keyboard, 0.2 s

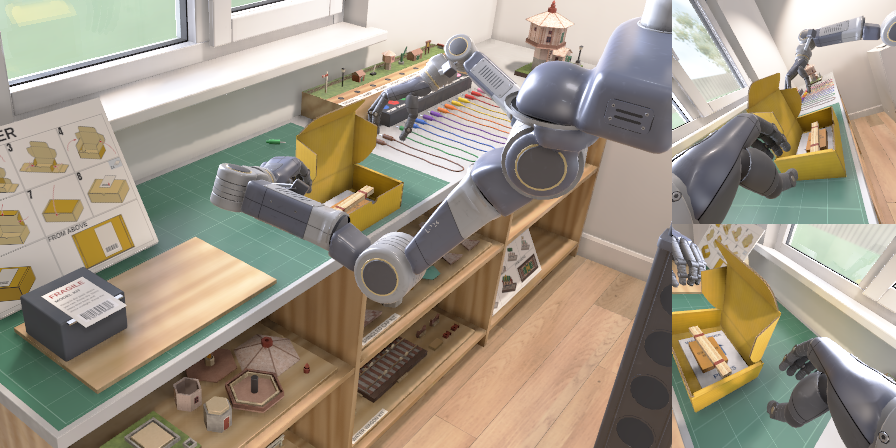R 166 679 1599, -17 95 -26, -98 -14 12, 45, tips 15 17 125, 21 77 125, 4 77 125, -13 78 122, -27 80 109. L -23 700 1301, 36 82 44, -20 53 -82, 27, tips 15 -27 124, 21 -68 125, 4 -70 125, -13 -69 121, -28 -71 109. Base. Camera 1572, 3 50 86, 100 -6 0

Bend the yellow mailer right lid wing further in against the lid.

R> a17 r2 w6 k4 e5 l4 z5 thumb 0 -1 0 index 0 1 0 middle 0 1 0 ring 0 1 0 little 0 1 0 L> d12 f7 s2 i5 e4 j3 x6 thumb 0 2 1 ring 0 2 0 little 0 3 0
